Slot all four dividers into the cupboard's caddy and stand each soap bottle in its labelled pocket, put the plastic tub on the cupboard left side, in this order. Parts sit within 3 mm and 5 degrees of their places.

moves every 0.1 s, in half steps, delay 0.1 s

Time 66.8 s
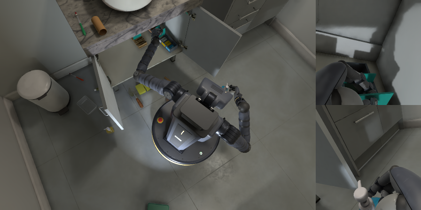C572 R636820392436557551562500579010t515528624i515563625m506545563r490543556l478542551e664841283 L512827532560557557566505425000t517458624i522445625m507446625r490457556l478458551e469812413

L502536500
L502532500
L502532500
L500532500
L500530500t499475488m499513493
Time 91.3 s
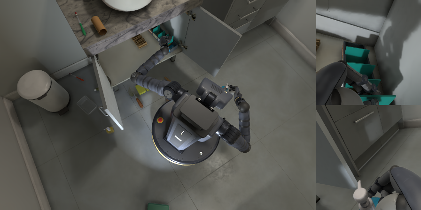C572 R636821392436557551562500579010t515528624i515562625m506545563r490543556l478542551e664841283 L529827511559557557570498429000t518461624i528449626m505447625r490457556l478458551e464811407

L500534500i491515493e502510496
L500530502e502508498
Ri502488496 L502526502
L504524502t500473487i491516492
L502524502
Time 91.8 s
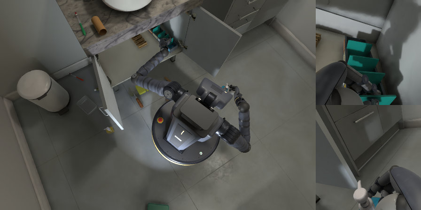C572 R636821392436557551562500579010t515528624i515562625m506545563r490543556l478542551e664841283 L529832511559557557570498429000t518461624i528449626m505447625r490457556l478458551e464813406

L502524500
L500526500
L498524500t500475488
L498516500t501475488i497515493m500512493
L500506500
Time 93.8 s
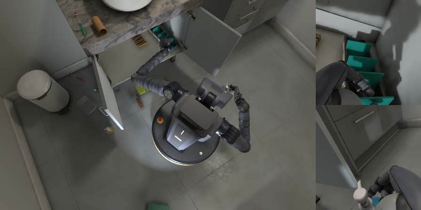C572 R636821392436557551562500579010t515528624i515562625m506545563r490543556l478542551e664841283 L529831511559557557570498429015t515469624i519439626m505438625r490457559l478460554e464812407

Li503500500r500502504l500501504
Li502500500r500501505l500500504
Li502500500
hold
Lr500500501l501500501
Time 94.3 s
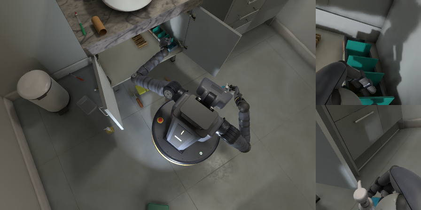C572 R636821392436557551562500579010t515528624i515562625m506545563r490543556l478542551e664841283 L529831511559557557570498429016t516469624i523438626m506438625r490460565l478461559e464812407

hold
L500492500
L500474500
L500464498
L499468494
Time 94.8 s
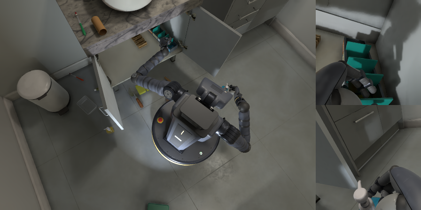C572 R636821392436557551562500579010t515528624i515562625m506545563r490543556l478542551e664841283 L529829511559557557570498429016t516469624i524438626m506438625r490460566l479461560e464811407

L500474482496502498500
L499478464490506497500e487490485
L497484446483510493500
L496494428479516488500
L497502416479520484500
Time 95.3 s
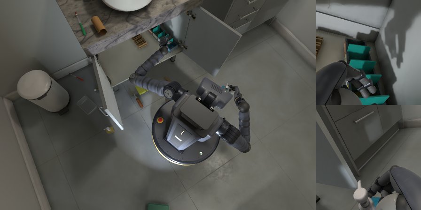C572 R636821392436557551562500579010t515528624i515562625m506545563r490543556l478542551e664841283 L529822503563560550567491427016t516469624i524437626m506438625r490460566l479461560e461810404

L498510408482524479500
L504516405488524477500e488534409
L512522409492524475500e490530405
L523526412498526474500
L531530415502526472500
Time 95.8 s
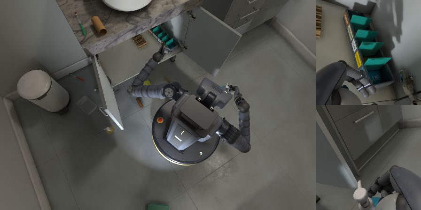C572 R636821392436557551562500579010t515528624i515562625m506545563r490543556l478542551e664841283 L531825475584549525544467416016t516469624i524437626m506437625r490460566l479461560e458820377

L539534418506524471500
L548538422508522471500
L556540425510520473500e518518428
L560540427512518475500
L562536427514516479500
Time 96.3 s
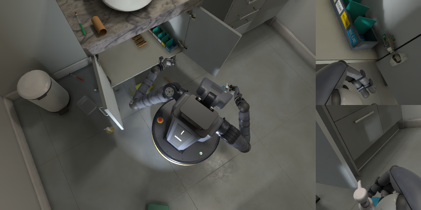C572 R636821392436557551562500579010t515528624i515562625m506545563r490543556l478542551e664841283 L543833455596527510519465408016t516469624i524437626m506437625r490460566l479461560e462826358

L562532425514512481500
L560522421515510485500
L555512417513506491500
L546502424510502497500
L533494441508500499500
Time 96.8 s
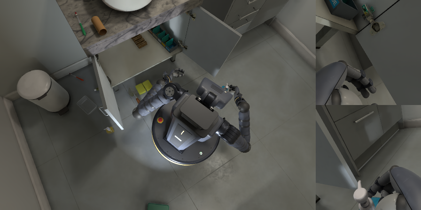C572 R636821392436557551562500579010t515528624i515562625m506545563r490543556l478542551e664841283 L559840433599510502505476403016t516469624i524437626m506437625r490460566l479461560e469829341

L519492464
L507496485502500502500
hold
hold
hold
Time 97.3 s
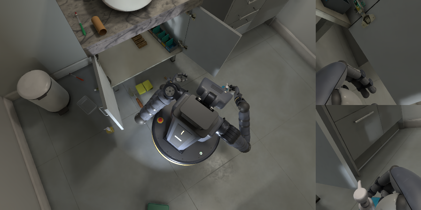C572 R636821392436557551562500579010t515528624i515562625m506545563r490543556l478542551e664841283 L564839425599511503506480402016t516469624i524437626m506437625r490460566l479461560e472828333

hold
hold
L498500500
hold
hold
hold
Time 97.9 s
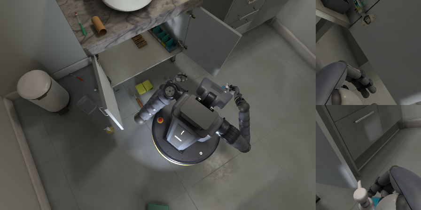C572 R636821392436557551562500579010t515528624i515562625m506545563r490543556l478542551e664841283 L564839425599511503505480402016t516469624i524437626m506437625r490460566l479461560e472827333

hold
B500500501
B499500504
Rt501514497i502489497 B498500506
B498500508
B498500510
B497500512
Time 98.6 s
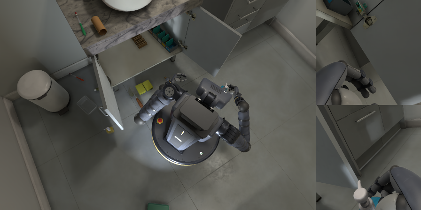C572 R635821392435557550561500579010t514529624i516563625m506545563r490543556l478542551e664841284 L562839424599511505507480402016t516469624i524437626m506437625r490460566l479461560e471827331

B497500513
B497500514
B497500515
B496500516
B496500517
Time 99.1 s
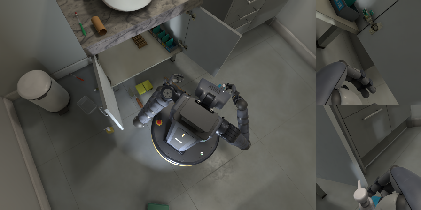C572 R630821395433557546557500582010t514529624i516563625m506545563r490543556l478542551e665841288 L555839423599511510512480403016t516469624i524437626m506437625r490460566l479461560e470827326

B496500517
B496500517
Rt503512496 B496500517
B496500517
B496500517
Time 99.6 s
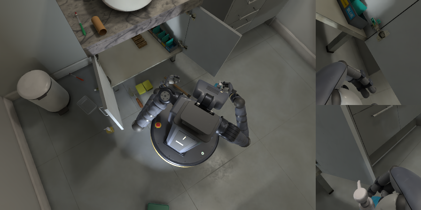C572 R623821398429557541551500586010t515529624i516563625m506545563r490543556l478542551e665841295 L546839420598511517519480404016t516469624i524437626m506437625r490460566l479461560e468827317

B496500516
B497500514
B497500513
B497500512
B497500510
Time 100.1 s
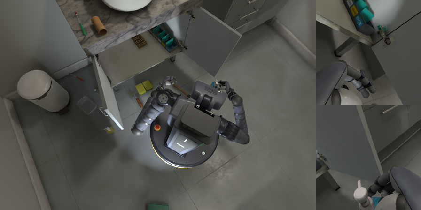C572 R617821400427557537546500589010t515529624i516563625m506545563r490543556l478542551e665841299 L539839418597511522524480405016t516469624i524437626m506437625r490460566l479461560e467827310

B498500508
B499500506
B499500505
hold
hold
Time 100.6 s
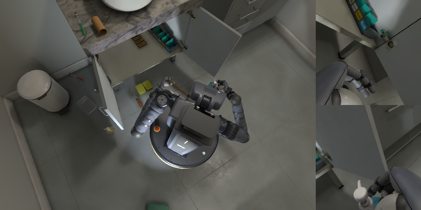C572 R614821400426557536543500590010t515529624i516563625m506545563r490543556l478542551e665841301 L536839417596511525526480406016t516469624i524437626m506437625r490460566l479461560e466827308

B500500501
B499500503
B498500506
B498500508
B498500510
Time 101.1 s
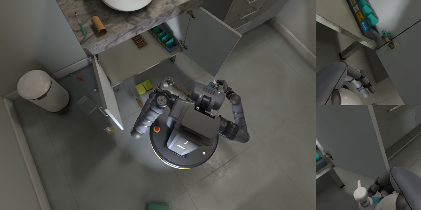C572 R613821401426557535543500591010t515529624i516563625m506545563r490543556l478542551e665841301 L535839416596511526527480406016t516469624i524437626m506437625r490460566l479461560e466827306

B498500512
B497500513
B496500514
B496500515
B496500516
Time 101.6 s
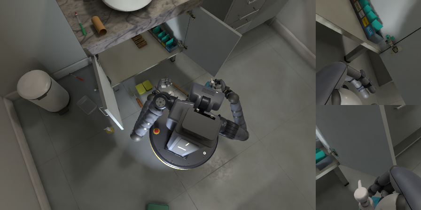C572 R608821402424557531538500592010t515529624i516563625m506545563r490543556l478542551e665841305 L530839414595511530532480407016t516469624i524437626m506437625r490460566l479461560e466827301

B496500517
B496500517
B496500517
B496500517
B496500517
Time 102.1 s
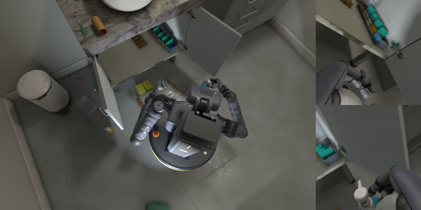C572 R601821403422557526532500595010t515529624i516563625m506545563r490543556l478542551e664841311 L521839410592511537538480410016t516469624i524437626m506437625r490460566l479461560e466827292

B497500516
B497500515
B497500514
B497500512
B497500510
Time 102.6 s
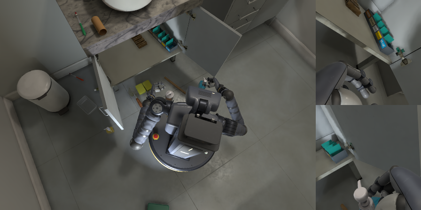C572 R595821404421557521526500596010t515529624i516563625m506545563r490543556l478542551e663841316 L515839406590511542543480412016t516469624i524437626m506437625r490460566l479461560e466827285

B498500509
B498500507
B499500505
B499500503
hold
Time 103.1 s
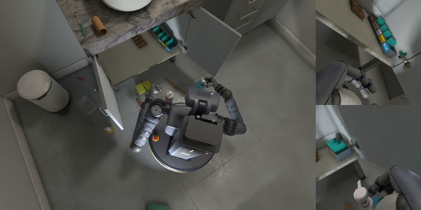C572 R592821404420557519524500597010t515529624i516563625m506545563r490543556l478542551e662841317 L512839404589511544545480413016t516469624i524437626m506437625r490460566l479461560e466827283

B500500501
B499500503
B499500505
B498500508
B498500510
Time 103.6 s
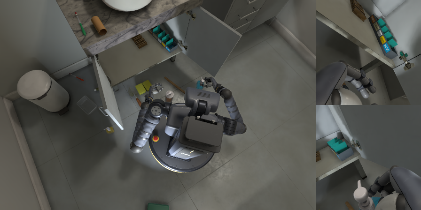C572 R590821404420557518522500597010t515529624i516563625m506545563r490543556l478542551e662841318 L511839403588511545547480414016t516469624i524437626m506437625r490460566l479461560e467827281

B497500512
B497500513
B497500514
B496500515
B496500516
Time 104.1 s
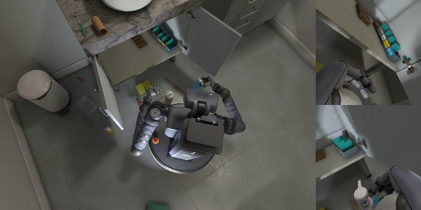C572 R585821404419557514518500598010t515529624i516563625m506545563r490543556l478542551e661841322 L506839399586511550551480416016t516469624i524437626m506437625r490460566l479461560e468827275

B496500517
B496500517
B496500517
B496500517
B496500516
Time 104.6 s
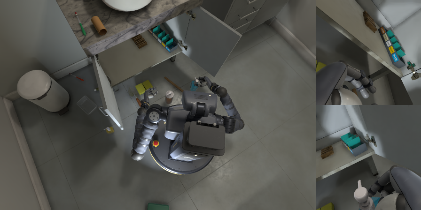C572 R579821404419557510512500599010t515529624i516563625m506545563r490543556l478542551e659841326 L500839394583511555555480419016t516469624i524437626m506437625r490460566l479461560e469827269

B496500516
B497500515
B497500514
B497500512
B497500510
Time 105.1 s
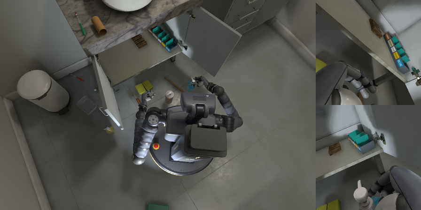C572 R572821404418557505506500600010t515529624i516563625m506545563r490543556l478542551e657841331 L494839389580511559560480423016t516469624i524437626m506437625r490460566l479461560e471827262

B498500509
B498500507
B499500505
B499500503
hold
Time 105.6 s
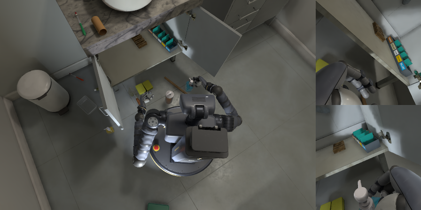C572 R569821403418557502503500600010t515529624i516563625m506545563r490543556l478542551e656841333 L491839386578511562563480425016t516469624i524437626m506437625r490460566l479461560e472827258

B500500501
B500500503
B499500505
B498500508
B497500510
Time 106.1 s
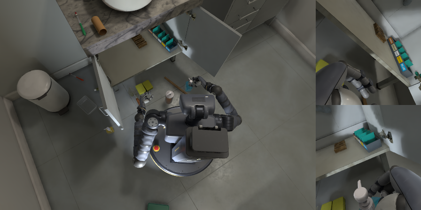C572 R568821403418557502502500600010t515529624i516563625m506545563r490543556l478542551e656841334 L490839385577511563563480425016t516469624i524437626m506437625r490460566l479461560e472827257

B497500511
B497500512
B497500514
B497500515
B496500516
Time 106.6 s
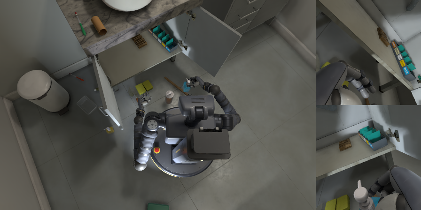C572 R563821402418557498498500600010t515529624i516563625m506545563r490543556l478542551e654841336 L486839381574511566567480428016t516469624i524437626m506437625r490460566l479461560e474827252

B496500517
B496500517
B496500517
B496500517
B496500517
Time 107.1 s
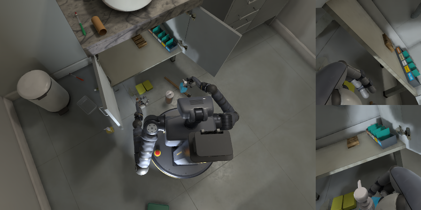C572 R556821400418557493491500600010t515529624i516563625m506545563r490543556l478542551e651841341 L481839375570511571571480433016t516469624i524437626m506437625r490460566l479461560e477827245

B496500516
B496500515
B497500514
B497500512
B497500511
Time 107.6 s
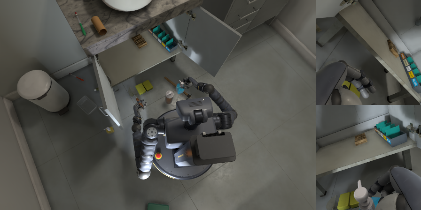C572 R550821398419557488485500599010t515529624i516563625m506545563r490543556l478542551e648841345 L476839368565511575575480437016t516469624i524437626m506437625r490460566l479461560e481827238

B498500510
B499500508
B499500505
B499500503
hold
